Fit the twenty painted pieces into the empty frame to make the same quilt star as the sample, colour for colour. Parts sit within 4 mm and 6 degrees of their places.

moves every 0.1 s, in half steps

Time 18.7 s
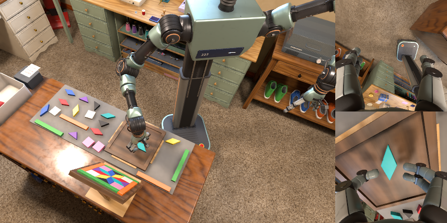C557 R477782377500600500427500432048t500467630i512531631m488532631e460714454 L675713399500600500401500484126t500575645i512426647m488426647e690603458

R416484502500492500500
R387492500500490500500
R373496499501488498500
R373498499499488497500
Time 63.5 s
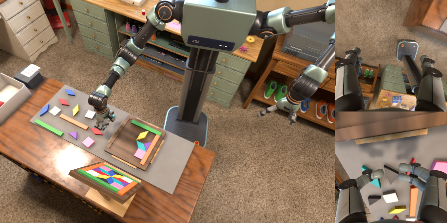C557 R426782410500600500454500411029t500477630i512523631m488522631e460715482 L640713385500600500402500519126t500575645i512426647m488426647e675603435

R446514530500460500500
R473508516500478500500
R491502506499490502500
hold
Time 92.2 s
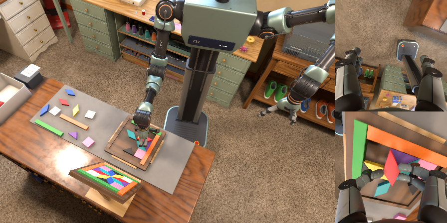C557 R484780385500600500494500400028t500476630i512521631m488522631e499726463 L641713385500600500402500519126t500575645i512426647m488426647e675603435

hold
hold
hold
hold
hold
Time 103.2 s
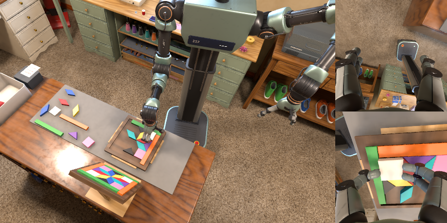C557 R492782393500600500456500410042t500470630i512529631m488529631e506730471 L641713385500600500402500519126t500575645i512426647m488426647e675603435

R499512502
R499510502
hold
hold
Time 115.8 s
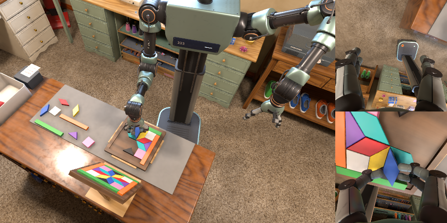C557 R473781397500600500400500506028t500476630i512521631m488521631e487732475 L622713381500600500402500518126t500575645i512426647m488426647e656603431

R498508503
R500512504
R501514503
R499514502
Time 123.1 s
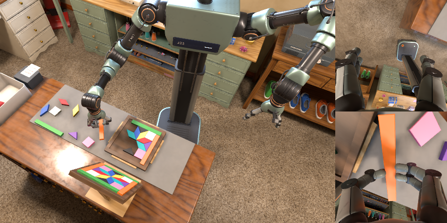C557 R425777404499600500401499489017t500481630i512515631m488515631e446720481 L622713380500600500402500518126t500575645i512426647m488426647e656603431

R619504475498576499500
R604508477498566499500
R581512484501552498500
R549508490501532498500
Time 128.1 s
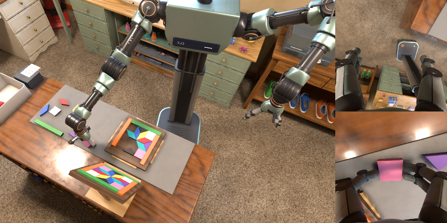C557 R405789383500600500421500561047t500467630i512532631m488531631e447702444 L622713380500600500402500518126t500575645i512426647m488426647e656603431

hold
hold
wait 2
R504496505
hold
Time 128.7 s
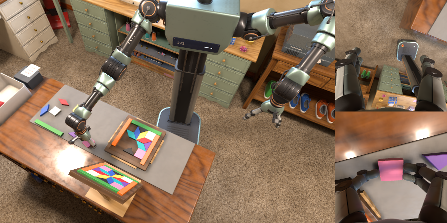C557 R405789383500600500421500561047t500467630i512532631m488531631e447702444 L622713380500600500402500518126t500575645i512426647m488426647e656603431

hold
Ri500499500m500499500
Rt500504500i500495500m500495500
hold
Ri500495500m500495500
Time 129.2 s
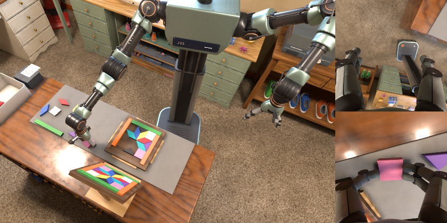C557 R405789383500600500421500561043t500469630i512529631m488529631e447702445 L622713380500600500402500518126t500575645i512426647m488426647e656603431

Rt500503499i500499499m500499499
Rt500504498i500499499m500499499
hold
R502492504t500505499i500498500m500498500
R501484506
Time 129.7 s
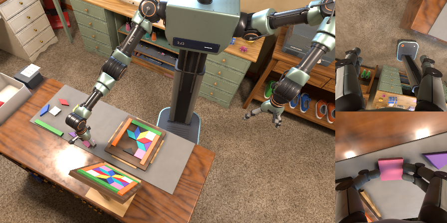C557 R405789383500600500421500561042t500470630i512529631m488529631e447703445 L622713380500600500402500518126t500575645i512426647m488426647e656603431

R500474504
R501464503
R515460507
R535460515500498500500
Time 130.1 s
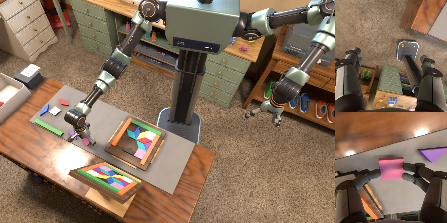C557 R407781383500600500420500561042t500470630i512530631m488530631e447707450 L622713380500600500402500518126t500575645i512426647m488426647e656603431

R563468527500494500500
R587480538500490500500
R603490543501490498500
R615496546501490498500
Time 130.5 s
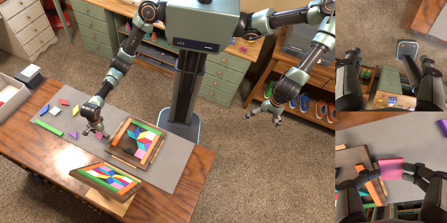C557 R423777390499600500417500556042t500471630i512530631m488530631e451718465 L622713381500600500402500518126t500575645i512426647m488426647e656603431

R627500549501488498500
R628500552501488498500
R628502552501488498500
R611508545500488500500
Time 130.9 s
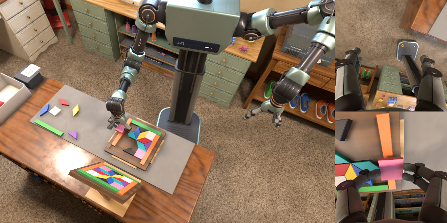C557 R451778401500600500413500548042t500471630i512530631m488530631e465728479 L622713381500600500402500518126t500575645i512426647m488426647e656603431

R590512537500490500500
R558512524501494498500
R532508513
R511504505
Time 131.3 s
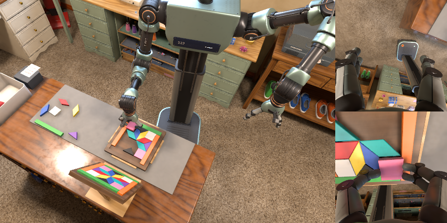C557 R465780406500600500410500544042t500470630i512530631m488530631e478732484 L622713381500600500402500518126t500575645i512426647m488426647e656603431

hold
hold
Ri500496498m500496498
hold
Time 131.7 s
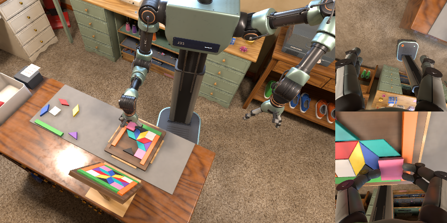C557 R465780406500600500410500544042t500470630i512529631m488529631e478732484 L622713380500600500402500519126t500575645i512426647m488426647e656603431

hold
hold
hold
R497500501
hold
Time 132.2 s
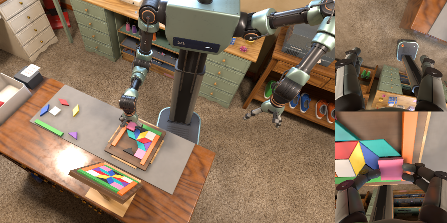C557 R465780406500600500410500544042t500470630i512529631m488529631e478732484 L622713380500600500402500518126t500575645i512426647m488426647e656603431

hold
R501498503
R501500503
R501506503
R501510503
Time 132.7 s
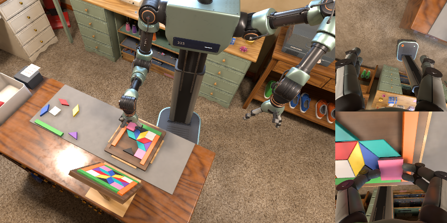C557 R465782406500600500410500544042t500470630i512529631m488529631e478732484 L622713381500600500402500518126t500575645i512426647m488426647e656603431

R501512503
R501514503
R499514502
R499508502
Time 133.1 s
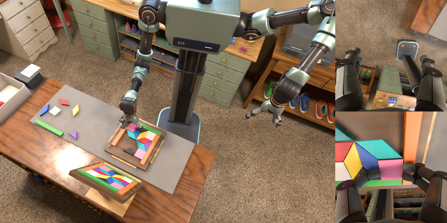C557 R465785406500600500410500544042t500470630i512529631m488529631e479732484 L622713380500600500402500518126t500575645i512426647m488426647e656603431

hold
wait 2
R499500502t500502499i500499500m500498500
Rt500501500i500499500m500499500
Rt500498500i500502500m500502500
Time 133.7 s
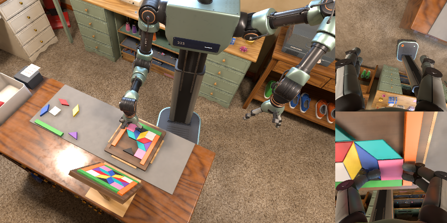C557 R465785406500600500410500544042t500470630i512529631m488529631e479732484 L622713381500600500402500518126t500575645i512426647m488426647e656603431

Rt500497500i500503500m500503500
hold
R501494503
R501484503t500498500
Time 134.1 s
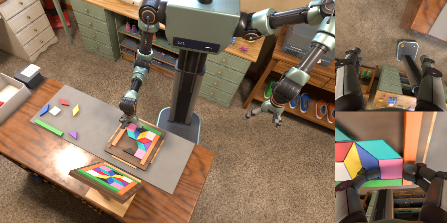C557 R465784406500600500410500544047t500467630i512532631m488532631e479732484 L622713380500600500402500518126t500575645i512426647m488426647e656603431

R495476504
R475476510500498500500
R448484519500494500500
R413490530500490500500t500500499
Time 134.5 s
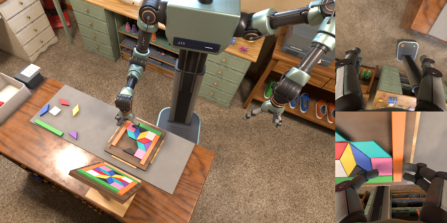C557 R460780408500600500409500542049t500466630i512532631m488532631e472731486 L622713380500600500402500518126t500575645i512426647m488426647e656603431

R383494540500486500500
R367498547498486499500
R368500545498486499500
R371498544500486500500
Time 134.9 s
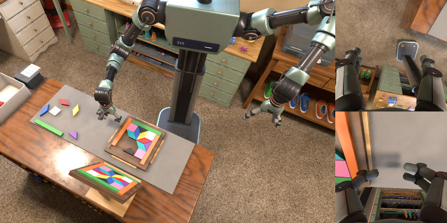C557 R430780418500600500405500531049t500466629i512532631m488532631e446720495 L621713381500600500402500518126t500575645i512426647m488426647e656603431

R368496545500484500500
R371498544500484500500
R374498544500486500500
R374498544500486500500
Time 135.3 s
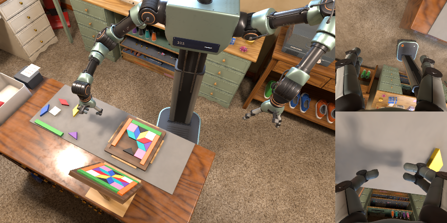C557 R402780427501600501402500520049t500466629i512532631m488532631e430705500 L622713381500600500402500518126t500575645i512426647m488426647e656603431

R374502544499486502500
R389510539499486502500
R409516533499488502500
R442514521
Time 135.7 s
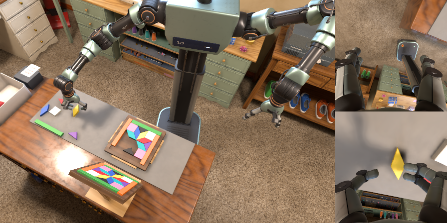C557 R379783435501600500401501511049t500466629i512532631m488532631e425700496 L621713381500600500402500518126t500575645i512426647m488426647e656603431

R469510511501496503500
R492504505
hold
hold
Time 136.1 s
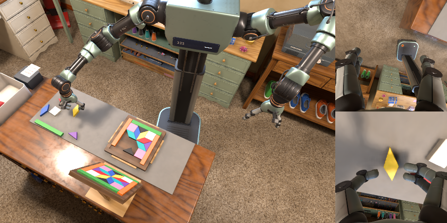C557 R376784435500600500401500510049t500466629i512532631m488532631e425701493 L622713380500600500402500519126t500575645i512426647m488426647e656603431

hold
hold
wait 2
R503496502
hold
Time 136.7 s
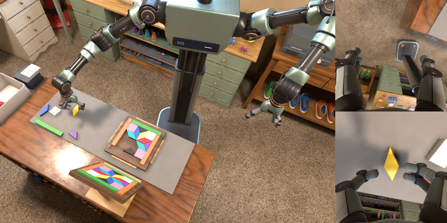C557 R377784435500600500401500510049t500466629i512532631m488532631e425701494 L622713380500600500402500518126t500575645i512426647m488426647e656603431

hold
hold
R501510503t500505500i500495500m500495500
R502520501
R502518501i500495500m500495500
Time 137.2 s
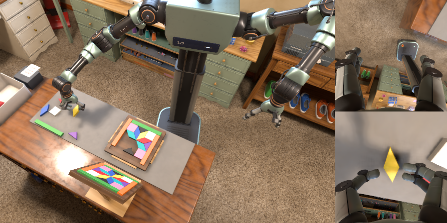C557 R377785435500600500401500510045t500468629i512530631m488530631e426702492 L622713381500600500402500518126t500575645i512426647m488426647e656603431

R502514501i500499500m500499500
R502510501t500504499i500498499m500498499
R502506501t500502500i500498500m500498500
Rt500501500
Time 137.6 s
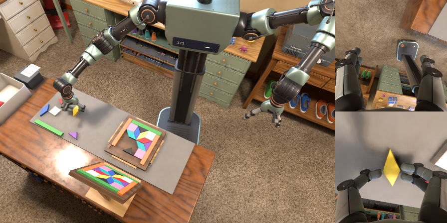C557 R377789435500600500401500510037t500473629i512527630m488527630e427703491 L622713381500600500402500518126t500575645i512426647m488426647e656603431

Rt500501500i500498500m500498500
Rt500499500i500499500m500499500
Rt500500501
Rt500503500i500496500m500496500
Rt500505500i500495500m500495500
Rt500505500i500495500m500495500
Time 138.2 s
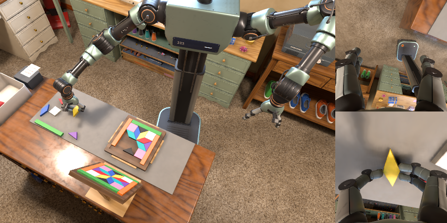C557 R377789435500600500401500510029t500476629i512522631m488522631e427703491 L622713381500600500402500518126t500575645i512426647m488426647e656603431

Ri500495500m500495500
Rt500499500i500499500m500499500
Rt500501498i500498498m500498498
hold
R501490503t500504498i500497499m500497499
R501480503
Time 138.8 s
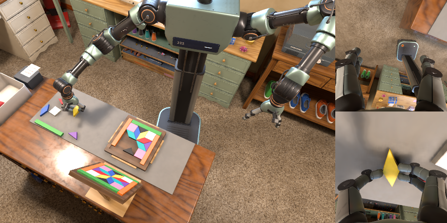C557 R377789435500600500401500510029t500475629i512521630m488521630e427703491 L622713381500600500402500518126t500575645i512426647m488426647e656603431

R502470501
R506462499t500503499
R522458490498504499500
R544460475498510499500
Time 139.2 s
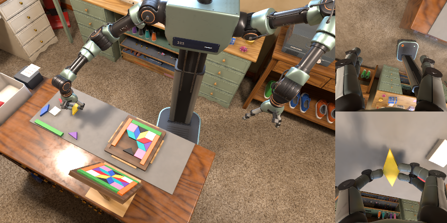C557 R377782435499600500401499510028t500476629i512521631m488521631e424699495 L622713381500600500402500519126t500575645i512426647m488426647e656603431

R573472454500518500500
R598484436501526498500
R612494426501528498500
R611498428500526500500
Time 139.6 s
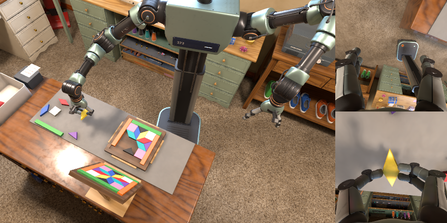C557 R398778421500600500404500528028t500475630i512521631m488521631e429706493 L622713381500600500402500518126t500575645i512426647m488426647e656603431

R610498429500526500500
R611496432500528500500
R612498431500528500500
R610498429500526500500
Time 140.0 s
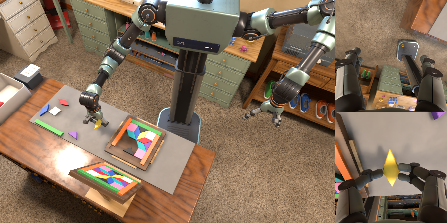C557 R422778406500600500412500547028t500475630i512521631m488521631e444718482 L622713381500600500402500519126t500575645i512426647m488426647e656603431

R608498428500526500500
R610498429500526500500
R609500431500526500500
R609502431498526499500
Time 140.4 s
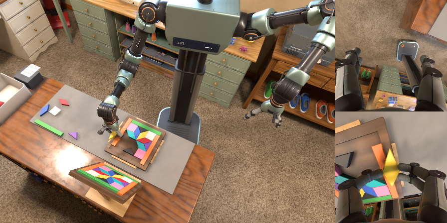C557 R445778390500600500423500564028t500475630i512521631m488521631e464725467 L622713380500600500402500518126t500575645i512426647m488426647e656603431

R596506440500524500500
R580510451500520500500
R551510468497512501500
R526506485497506501500
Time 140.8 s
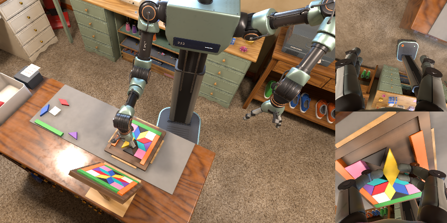C557 R463780378500600500433500574028t500475630i512521631m488521631e478725457 L622713380500600500402500518126t500575645i512426647m488426647e656603431

R508502498
hold
hold
hold
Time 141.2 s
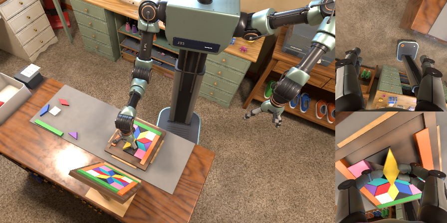C557 R464780378500600500434500575028t500475630i512521631m488521631e480725456 L622713381500600500402500518126t500575645i512426647m488426647e656603431

hold
hold
R496500502
hold
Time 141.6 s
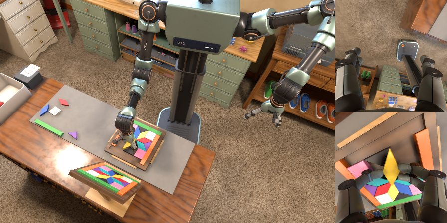C557 R463781378500600500434500575028t500475630i512521631m488521631e479725457 L622713380500600500402500518126t500575645i512426647m488426647e656603431

hold
hold
R498504503500502500500
R498508503
R498512503
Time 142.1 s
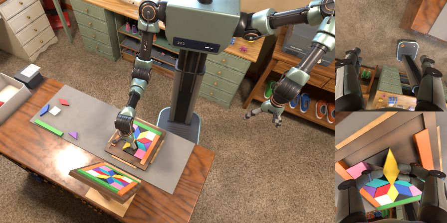C557 R463782378500600500434500575028t500475630i512521631m488521631e479725457 L622713380500600500402500518126t500575645i512426647m488426647e656603431

R498514503
R499512502
R501510503
hold
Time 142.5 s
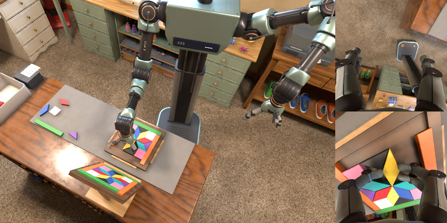C557 R463785378500600500434500575028t500475630i512521631m488521631e479725457 L622713380500600500402500518126t500575645i512426647m488426647e656603431

hold
R499498502
hold
Rt500502499i500498499m500498499
Rt500501500i500499500m500499500
R499500502t500499500i500501500m500501500
Rt500498500i500502500m500502500
Rt500496500i500504500m500504500
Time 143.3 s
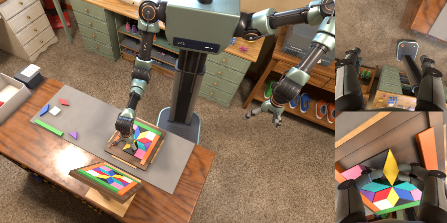C557 R463785378500600500434500575029t500475629i512521631m488521631e479725457 L622713380500600500402500518126t500575645i512426647m488426647e656603431

R499496502
R499494502t500497500
R499484502t500499500i500502500m500502500
R493470507500496500500t500501500
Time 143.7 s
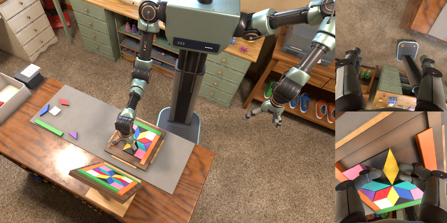C557 R463784378500600500434500575036t500471629i512524631m488525631e479725456 L622713380500600500402500518126t500575645i512426647m488426647e656603431

R459448528501476498500
R425434548501460498500t500502500
R425450548500462500500
R451482533500474500500
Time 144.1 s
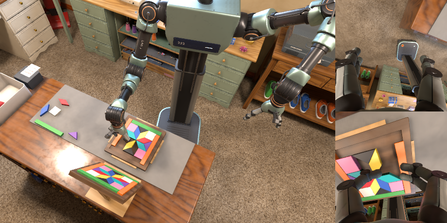C557 R451773385500600500419500559035t500473629i512525631m488526631e469725463 L622713380500600500402500518126t500575645i512426647m488426647e656603431

R476498516500486500500
hold
hold
hold
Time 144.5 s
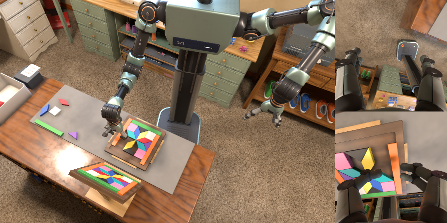C557 R448773387500600500416500554035t500473629i512525631m488526631e466725464 L622713380500600500402500518126t500575645i512426647m488426647e656603431

hold
hold
B502495500
B508484499
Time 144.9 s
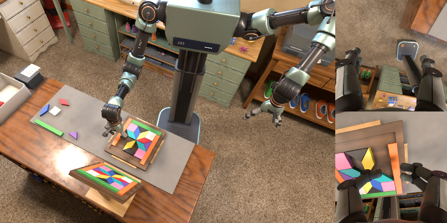C557 R448773387500600500416500554035t500473629i512525631m488526631e465725464 L622713381500600500402500519126t500575645i512426647m488426647e656603431

B515471499
B519463498
B520462498
R490504501501500498500 B515471499
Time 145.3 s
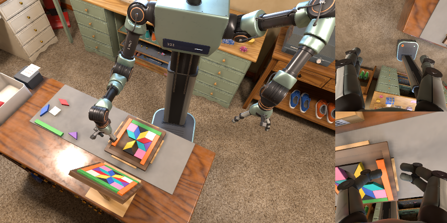C557 R432773382500600500416500554035t500473629i512525631m488526631e450725460 L605713375500600500402500519126t500575645i512426647m488426647e639602425

B507486500
hold
hold
R517488506
